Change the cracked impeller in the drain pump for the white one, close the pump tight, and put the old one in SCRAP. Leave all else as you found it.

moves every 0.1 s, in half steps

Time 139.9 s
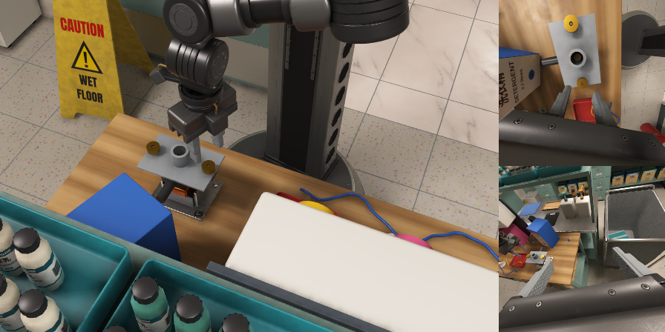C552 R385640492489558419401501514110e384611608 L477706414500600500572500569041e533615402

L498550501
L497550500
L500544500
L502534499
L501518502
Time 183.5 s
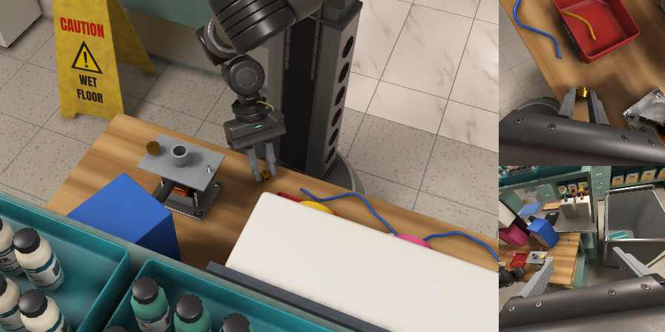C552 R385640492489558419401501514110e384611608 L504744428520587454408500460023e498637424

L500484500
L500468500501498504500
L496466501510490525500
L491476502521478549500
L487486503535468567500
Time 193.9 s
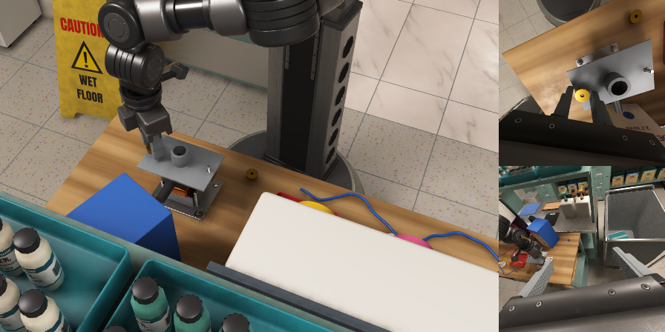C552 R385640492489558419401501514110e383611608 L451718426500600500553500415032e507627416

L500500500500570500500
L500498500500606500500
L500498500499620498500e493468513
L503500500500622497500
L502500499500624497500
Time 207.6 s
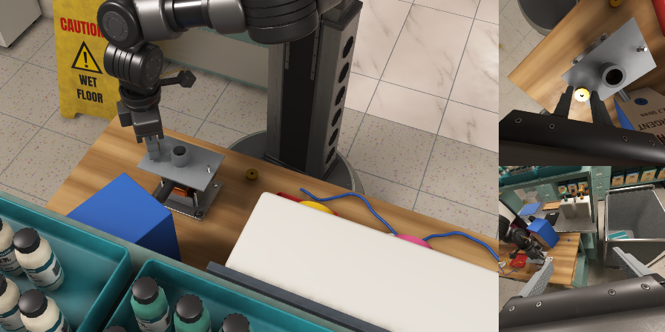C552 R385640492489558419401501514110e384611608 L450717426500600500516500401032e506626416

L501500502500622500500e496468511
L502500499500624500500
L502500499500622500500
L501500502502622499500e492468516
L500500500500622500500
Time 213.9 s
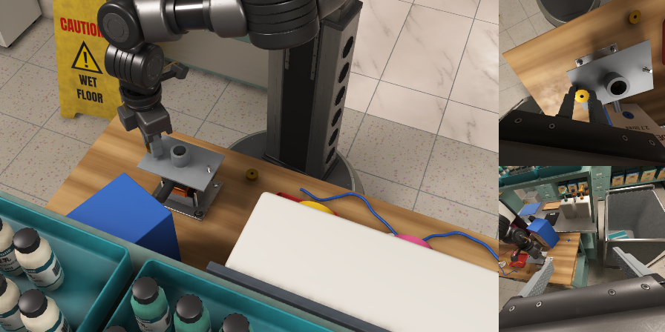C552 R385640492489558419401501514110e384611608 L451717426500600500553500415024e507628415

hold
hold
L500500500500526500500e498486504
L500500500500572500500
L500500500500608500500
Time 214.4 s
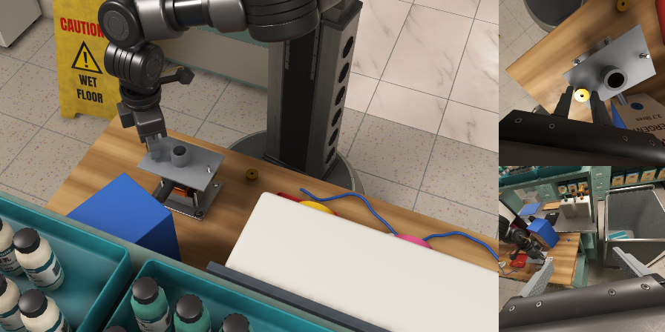C552 R385640492489558419401501514110e384611608 L450717426500600500525500403032e507625416

L501500502500622500500
L500500500500624500500e494464515
L500500500500626497500
L502498499500624497500
L501498502500624500500
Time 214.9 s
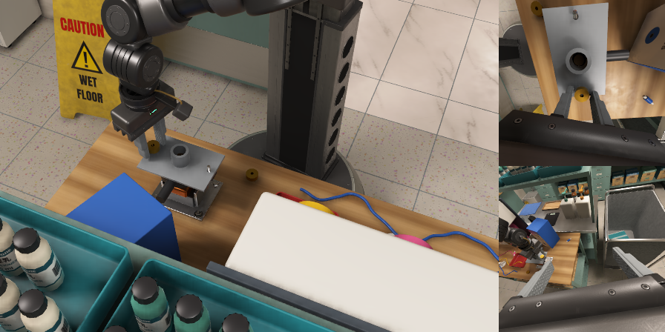C552 R385640492489558419401501514110e384611608 L450717426500600500427500431032e505618420

L500500500500622500500
L500500500500624500500e495486509
L500500500500624500500e498498501
L502500499502626499500e502504496
L502500499502624499500e500500500
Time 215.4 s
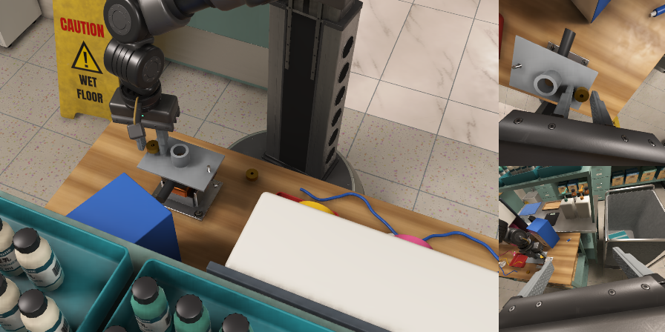C552 R385640492489558419401501514110e384611608 L451717426500600500405500532032e504615421

L500498500500622500500e498498501
L501500502500622500500e500494503
L501500502500624500500e500494503
L500500500500626500500e500500500
L500500500500624500500e500504497
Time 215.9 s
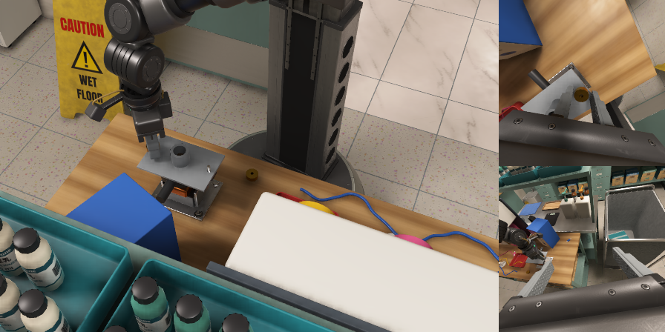C552 R385640492489558419401501514110e384611608 L450717426500600500482500598032e504614422

L502500499500622500500e500500500
L502500499499624498500e498500501
L500498500499624498500e500502500
L498500501502624499500e500502500
L500500500502598499486e502506496
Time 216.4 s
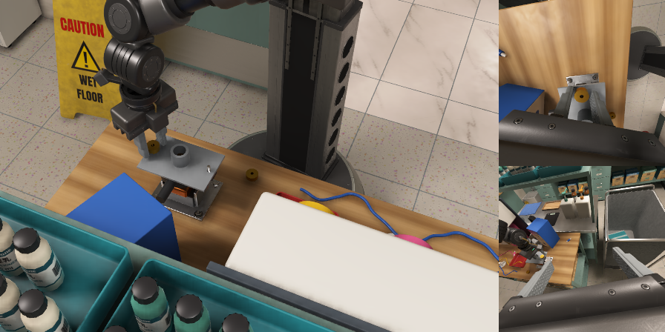C552 R385640492489558419401501514110e384611608 L450717426500600500577500564032e504614422

L502500499500554500500
hold
L502500499500502500500
L502500499500474500500
L502500499500428500493
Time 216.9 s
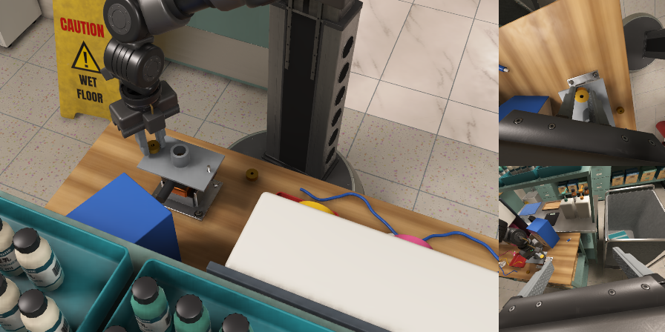C552 R384640492489558419401501514110e384611608 L450717426500600500579500561023e504615421

L502500499500390500500
L502500499500376500504
L502500499498378501500
L502500499498376501500
L500500500498376501500
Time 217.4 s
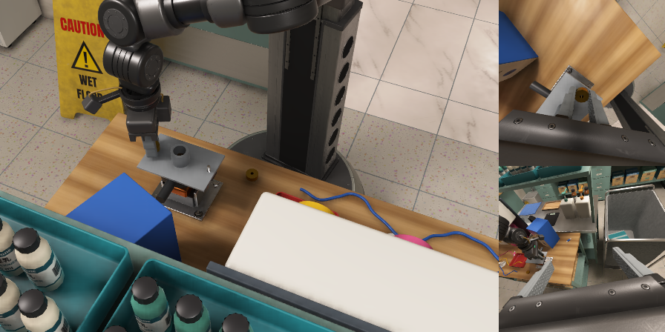C552 R384640492489558419401501514110e384611608 L450717426500600500486500599023e506623417

L501500502498376501500e504522492
L501500502498376501500e502510496
L501500502498376501500e501492502
L501500502498374501500e501494502
L501500502498376501500e498500501
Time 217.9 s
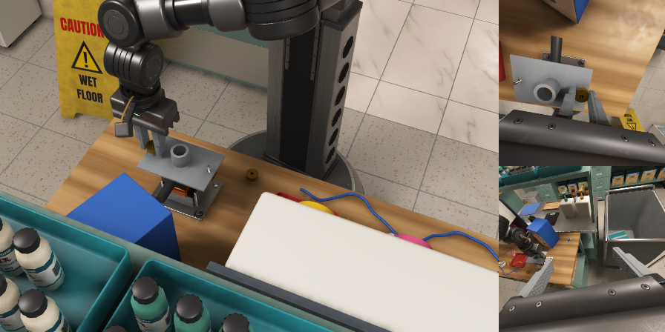C552 R385640492489558419401501514110e384611608 L451717426500600500406500535023e507625416

L501500502501378502500e500500500
L500500503501376502500e502500499
L500500503498376501500e500500500
L500500503498376501500e500506497
L498500501500376503500e500498500
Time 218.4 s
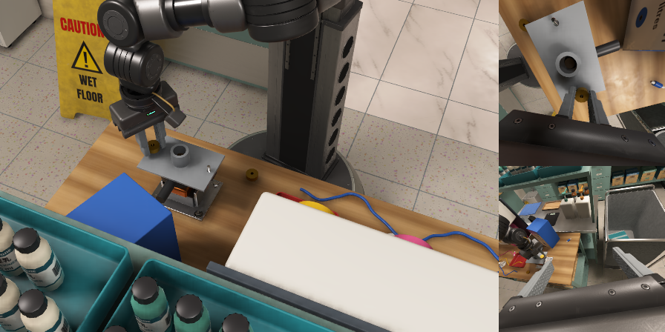C552 R385640491489558419401501514110e384611608 L451717426501600500424500435023e506625416

L498500501500376503500e502502499
L498498501500376503500e502500499
L498496501500376503500e502498499
L498494501500374503500e502498499
L497492500500374503500e504492499
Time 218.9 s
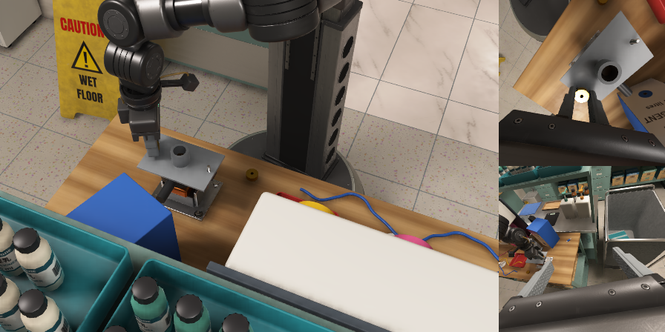C552 R385640491489558419401501514110e384611608 L451717426500600500522500402023e507625416

L498494501498400501500e500498500
L500496500500448500500
hold
L499500498
hold
L500496500
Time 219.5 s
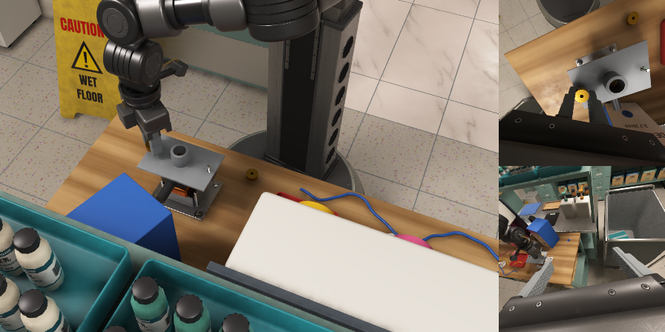C552 R385640492489558419401501514110e384611608 L451716426500600500553500415023e507625416

L500484500
L500468497
L505452491500504500500
L516446482500514500500
L538456457500544500500e543452481
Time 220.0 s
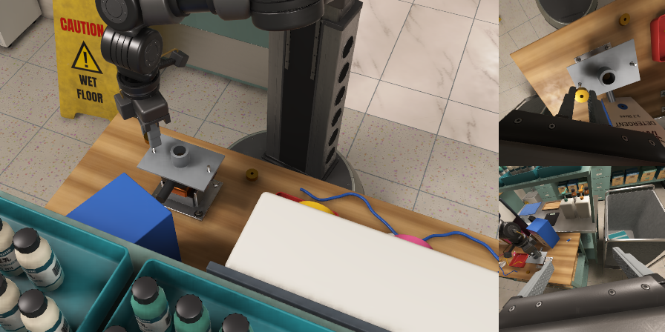C552 R384640492489558419401501514110e384611608 L452708424500600500549500413023e509619415

L559472433500572500500
L569490420502594499500
L569502420502604499500
L566512422499612498500e554478475
L560516431499612498500e546480481
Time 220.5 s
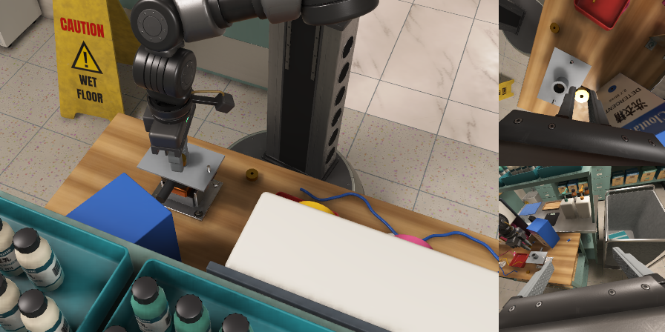C552 R385640491489558419401501514110e384611608 L467705406500600500474500403023e524611408

L556520435499612498500e540482486
L553524438500612500500e539504479
L551532439500612500500e542526472
L549544440500614500500e542542469
L546558445500614500500e533556471
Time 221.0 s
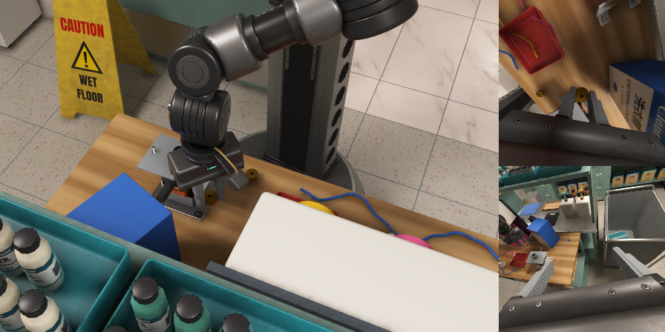C552 R385640492489558419401501514110e384611608 L480713391500600500406500467023e535614402

L541568452499612498500e530564473
L534584460499610498500e521572478
L526598469500604500500e510578484
L517596479500582500500e503574490
L511588488500556500500e496568495
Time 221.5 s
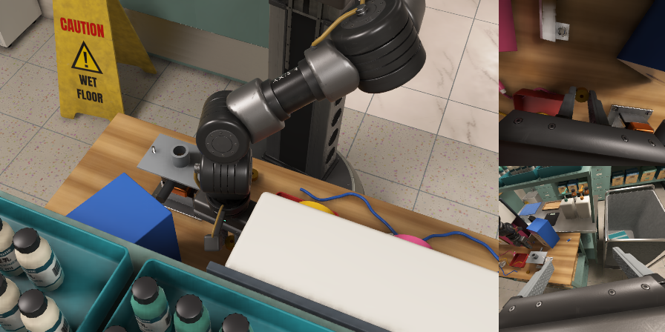C552 R385640492489558419401501514110e384611608 L488734381500600500414500552023e538632397

L505566496500528500500e495556497
L500544500
L498522501498502501500
L498508501
L500500500
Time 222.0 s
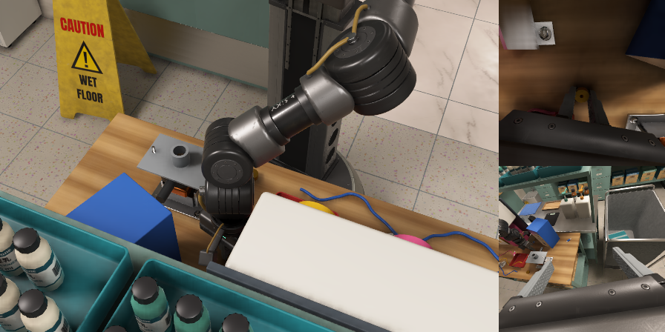C552 R385640492489558419401501514110e384611608 L489744381500600500422500562023e538640397

hold
hold
L500500500500500500517
hold
hold
hold
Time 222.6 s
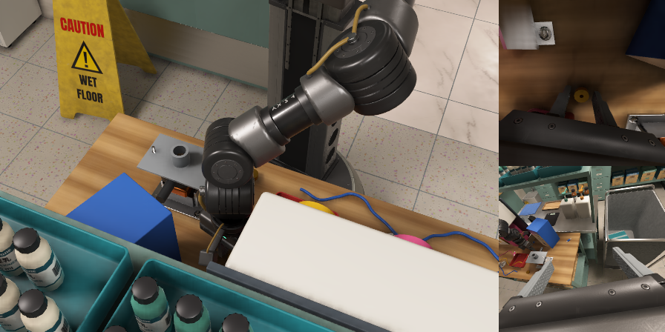C552 R385640492489558419401501514110e384611608 L489744381500600500422500562040e538640397

hold
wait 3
L500474500
L500444503
L495408507495504507500
L491388515490510516516
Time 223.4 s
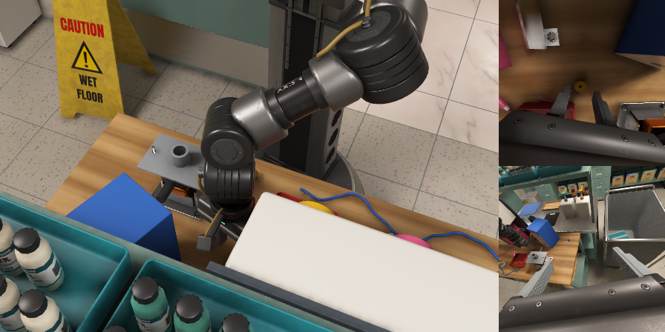C552 R384640491489558419401501514110e384611608 L488732381497600498423499563040e540634396

L482376529483516524500
L475382548478520527500e566418499
L463404573474524531500e545432505
L452424594472524532500e519452508
L446450609472522530500e486474508
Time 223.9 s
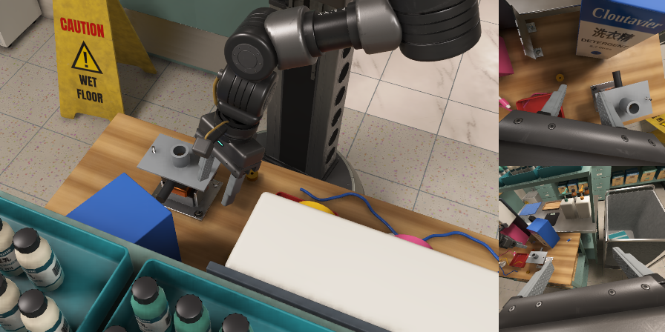C552 R385640492489558419401501514110e384611608 L480707398470593480436496577056e553616396

L441468616472522530500e450484514
L448486611476518524500
L456496599482512517500
L469512571490506510500
L481522546495504507500
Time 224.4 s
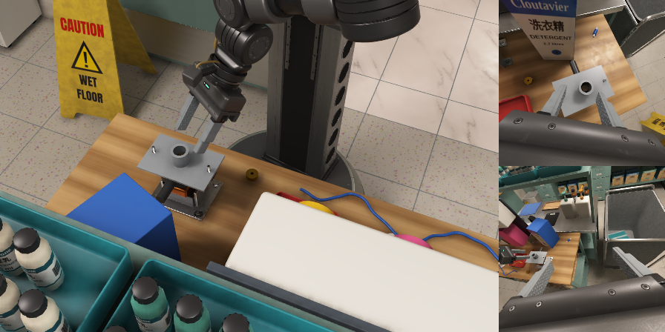C552 R384640492489558419401501514110e384611608 L469705421454583470445500584056e536613402

L493520521
hold
L502502499
hold
hold
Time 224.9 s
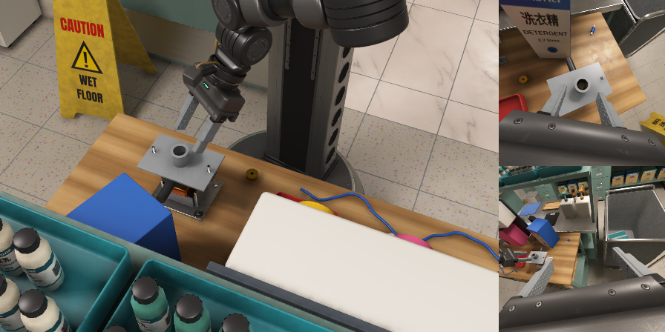C552 R385640492489558419401501514110e384611608 L468707423453583470446500584056e532616402

L484514490
L472528481
L471538480
L482538487
L492532493500500500500
